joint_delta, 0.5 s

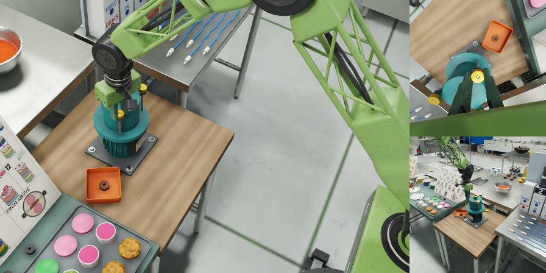R joints -4 42 98 0 40 22, 885 61 232, 0 0 -100, 30 95 0, 23. Torso joints 681. Base. Camera 418 722 1190, 19 -59 -78, -88 -45 12

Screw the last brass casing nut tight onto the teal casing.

R501500499501501962477 B500500500
